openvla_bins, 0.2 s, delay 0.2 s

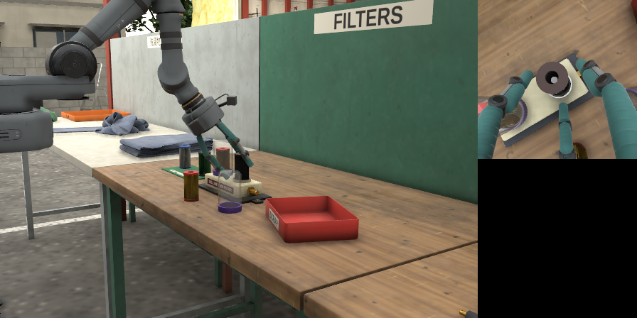R 1 16 1390, 57 78 26, 57 -15 -81, 78. Camera 357, 0 -98 -18

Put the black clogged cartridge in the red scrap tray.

128 128 128 128 128 128 85
